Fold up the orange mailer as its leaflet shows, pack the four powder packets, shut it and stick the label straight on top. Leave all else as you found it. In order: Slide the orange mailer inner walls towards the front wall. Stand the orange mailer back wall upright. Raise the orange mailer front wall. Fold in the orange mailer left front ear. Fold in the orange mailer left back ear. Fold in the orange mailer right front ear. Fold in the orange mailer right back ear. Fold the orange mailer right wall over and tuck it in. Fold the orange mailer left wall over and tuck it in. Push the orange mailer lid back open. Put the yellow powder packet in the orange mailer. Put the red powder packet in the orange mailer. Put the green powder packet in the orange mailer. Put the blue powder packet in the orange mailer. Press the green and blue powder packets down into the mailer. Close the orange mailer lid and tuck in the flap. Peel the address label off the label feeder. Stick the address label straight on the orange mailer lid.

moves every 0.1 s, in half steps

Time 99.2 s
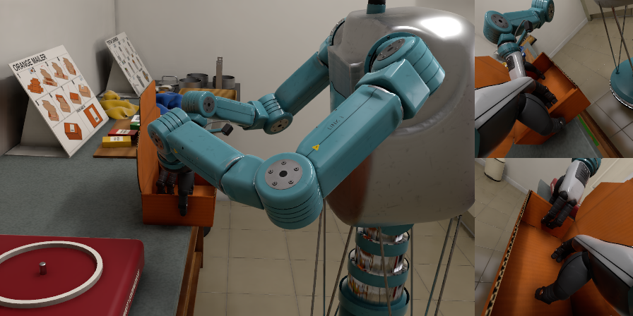C520 R468626539499600499452499412069t515503624i521587626m504588625e527594610 L475620505500600497500497400026t515472623i521431625m504430625e523579433

Lt501488497i499508498
Lt502486497i499508499m500503500
Lt502485497m500503500
Lt502483495i500507498m500504499
L500502502t502481495i500509498m500505499
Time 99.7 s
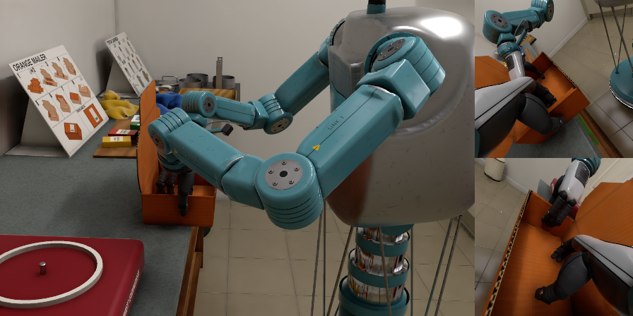C520 R468626539499600499452499412069t515503624i521587626m504588625e527594610 L475620504500600496500496400019t515470623i520437624m504435624e523579433

L500504500496500500500t502480494i500509497
L500504498t502480494i500510497m500504499
L500502496500502498500t502479493i500512496m500506498
L500500494508500497500
L499498492514498499500t502477492i500514496m500508498
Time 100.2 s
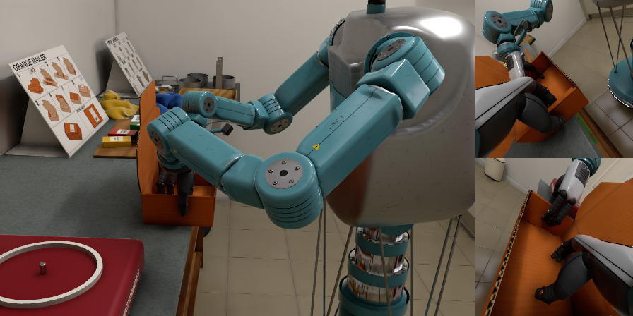C520 R468626539499600499452499412069t516503624i521587626m504589625e527594610 L475620503500600497500497400016t515467623i521437624m504436624e523578432

L501496492518498501500i499515495m500509497
L500494494520498500500t503477491i499517494
L500494494522498500500t503476490i499519493m501512495
L498494494522496500500
L498494494520496500500t504475490i500520493m501512495
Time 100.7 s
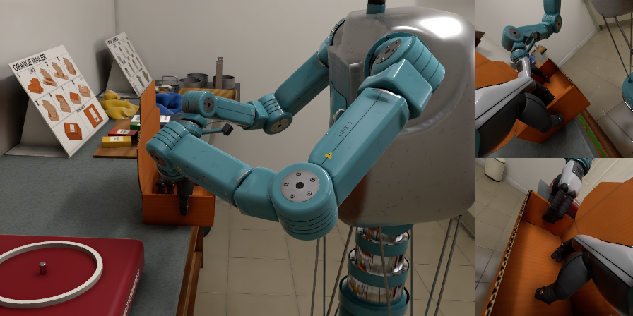C520 R468626539499600499452499412069t516503624i521587626m504589625e527594610 L476619503500599515502515401014t515465623i521437625m504436625e529581428

L498494496518498501500t504474489m500512495
L498494496514498501500t504473488i499521492m500513495
hold
hold
hold
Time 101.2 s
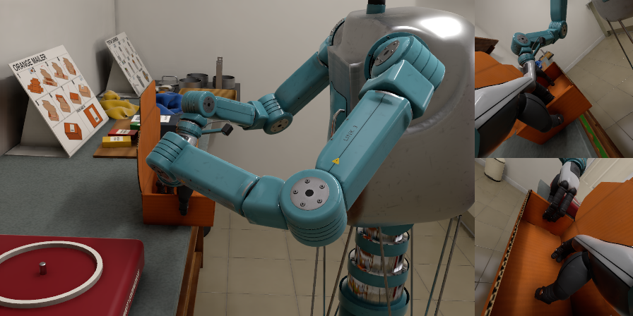C520 R468626539499600499452499412069t516503624i521587626m504589625e527594610 L476619502499597524504524403013t514465623i520438625m504437625e532583427

L498494498508498499500
L498494496514498501500
L498494496516498501500
L498496496516498501500
L498496496516496501500t505473488m501513494
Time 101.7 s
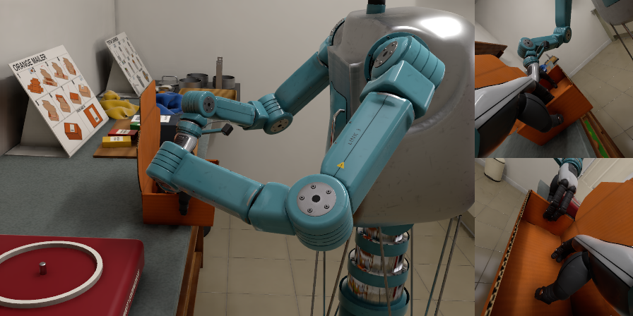C520 R468626539499600499452498412069t516503624i521587626m504588625e527594610 L476618502498594534505534406013t514465623i520438625m504437626e535585427

L498496496516496501500
L498496496510498501500
hold
hold
hold
Lm501514493
hold
L498496498
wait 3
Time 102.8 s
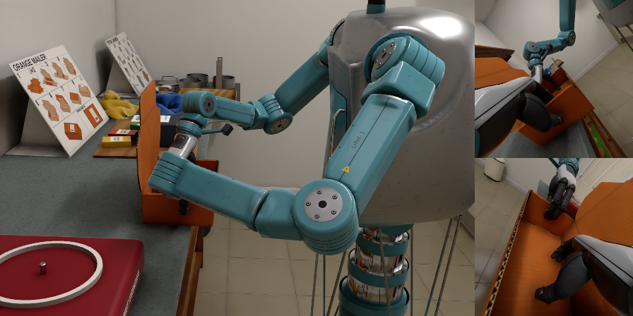C520 R468626539499600498452498412069t516503624i521587625m504589625e527594610 L476618502497592540506540408013t514465623i520438625m505437626e537586426

L499496508490502499500t503486495i500510496m500507496
L497498516476504498500t499500500i500501500m500501500
L499504518470504498500t500501500i500499500m500499500
L501512518468506498500i500497501m500497501
Rt500502501 L501520514468506498500t500498499i500496500m500496500e465482517
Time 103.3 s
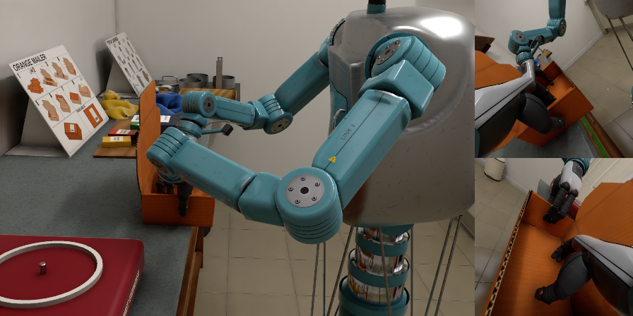C520 R468626539499600499452499412070t515503624i521588626m504589625e527594610 L475619504499598518503518402021t514472624i520436625m505435626e530582429

L501526512468504498500t500498499i500497500m500496500
L501530510468504498500t501501499i500495500m500495500
L501528510470504498500t501501500i500495500m499496500
L500520506480502500500t502500500i501496500
Lt502499500
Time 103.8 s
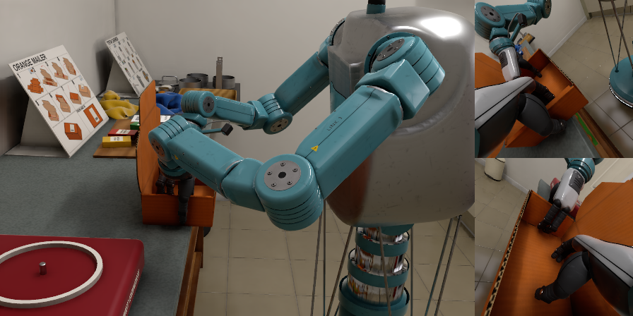C520 R468626539499600499452499412070t515504624i521588626m504589625e527594610 L475624505499600495500495400032t515476624i521429625m504429625e523579434

Lt501498500
Lt501494499i500504499m500502499
Lt501489498i499507499m500504499
Lt501485496i499510498m500506498
hold
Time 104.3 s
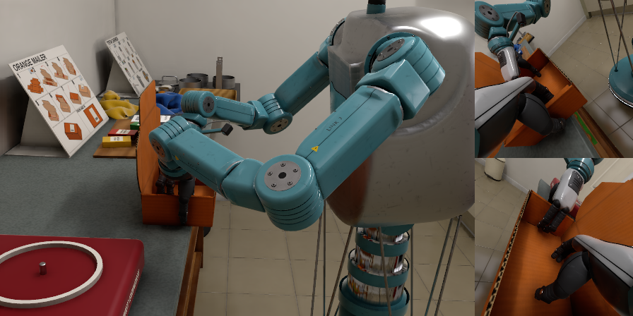C520 R468626538499600499452499412070t515503624i521588626m504588625e527594610 L476624505499600495500495400024t515473624i521434625m504433624e523579434

Lt501487497i500505499m500503499
Lt501491498i500503499m500501500
L500500502t501483495i500507498m500503499
L500500500t503472490i500514495m500507498
Lt503469488i500517494m500508497
L498500498t503469488i499518494m501509497
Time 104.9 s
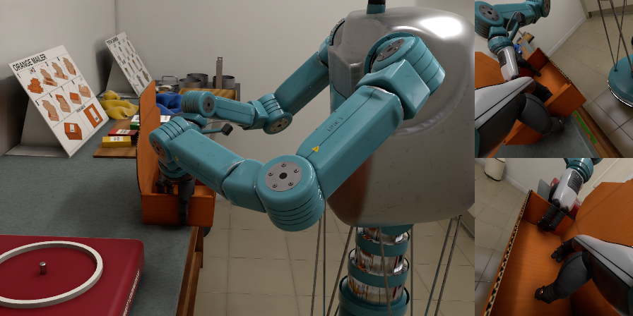C520 R468626538499600499452499412070t515503624i521588626m504588625e527594610 L476625504499600494500494400018t515469623i521437624m504436623e523579433

L500498500502500498500m501508497
L500496502506500500500i499515495
L498494502514500501500t503473489i500514495m500507499
L498492500520500500500
Rt501505500 L498492498524498500500t503476489i500512495m500505499
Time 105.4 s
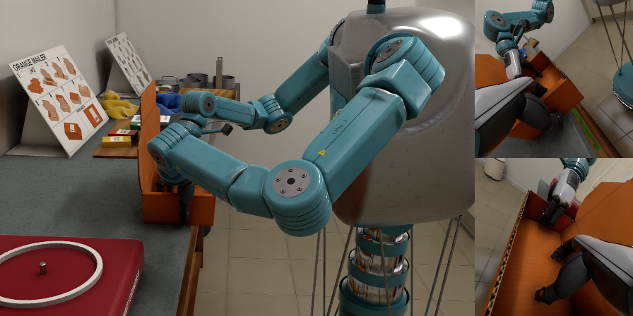C520 R468626539499600499452499412071t514501624i521587625m504588625e527594610 L476624503500600504501504400004t515461622i521443623m504442623e526580431

L496492498524496500500t503475489i499514495m500506498
L498490496526496500500i499515495m500507498
L498490496526496500500m500508497
L498490496524496502500t503475489i500517493m500510496
Rt501504501 L498492496518498503500t503474488i500518492m501511495
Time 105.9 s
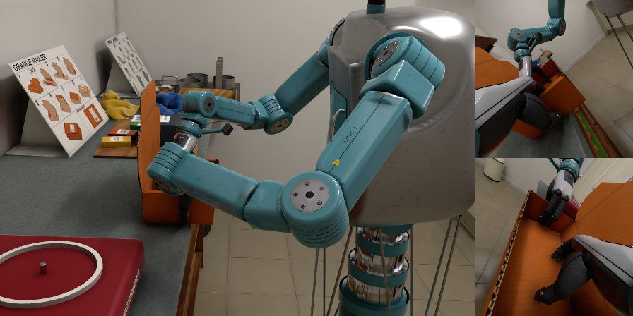C520 R468626539498600498452497412071t515501624i521587625m504588625e528594611 L476623502499597525504525403004t514461622i521442624m504441624e532584428

L498492498512498501500
hold
Lm500512493
L498496500
hold
Rt501505500
hold
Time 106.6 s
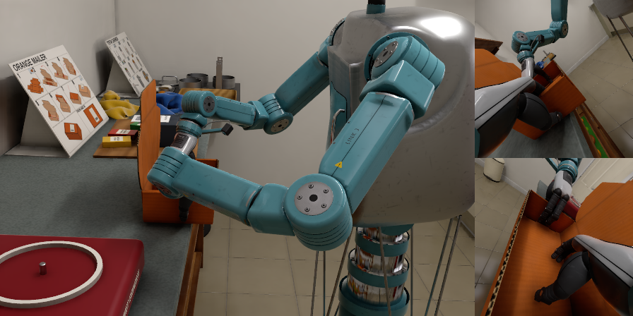C520 R468626539498600498452497412071t515501624i520587625m504588625e528594611 L476623502498596528505528404003t515461622i522443624m505441624e534584427

L498498502496502498500
L498500504484502499500t503475489i498517493m500513493
L498504506474504500500
Rt501504501 L499506508470504498500
L499508508468502498500
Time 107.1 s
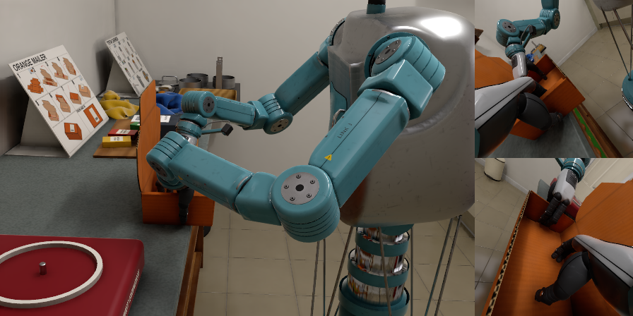C520 R468626539499600499452499412072t514502624i521588625m504588625e527594610 L475624503500600510502510401003t514462623i519444624m504443623e529582429

L501512508468502500500
L501516508468504500500t503472487i501515493
L499520508468504498500
Rt501505500 L500520506476502498500
Ri501500500 L500520502486500497500t502471487i499512495
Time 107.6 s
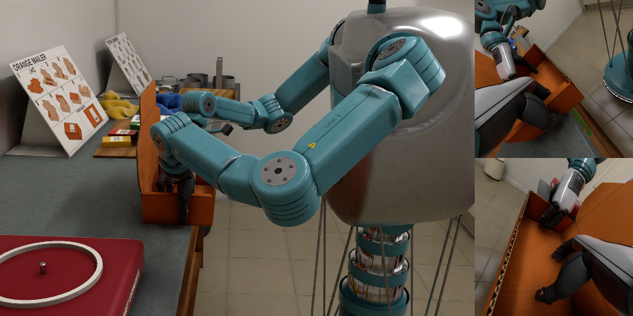C520 R468626539499600499452499412071t514502624i520588625m504589625e527594610 L475625504499599486500486401003t515464624i522446623m504446622e521579435

Li498510496
hold
hold
R502482504t502514501i500493500m500494500 L502518498500500498500
R504444504t502526499i500485499m500490499 L502518498502500498500
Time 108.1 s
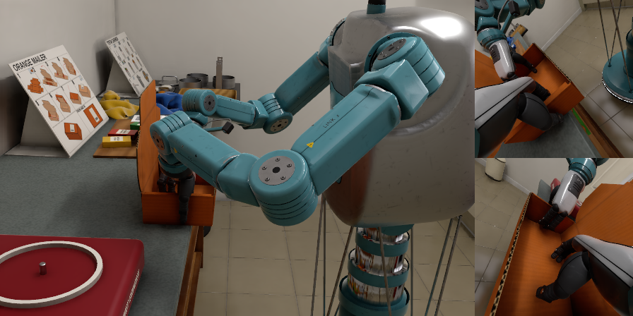C520 R469623539499600499452499412061t515509624i521585625m504586625e527594611 L475625504500599485500485401003t515464624i520446623m504446622e521578436

R498416494494500502500t503534495i499478498m500486499 L502516498502500500500t504469485i500514493m500505499
R496418480492496505500t502533492i499478496m500485498 L502516498502500500500
R490440455489486507500t499493501i500501501m500499501 L500516498502500498500
R487462431483476511500t498488504i501503502m500498502 L502516498502500498500
R484476419479472514500t498486505i501505503m500498502 L502516498502500498500
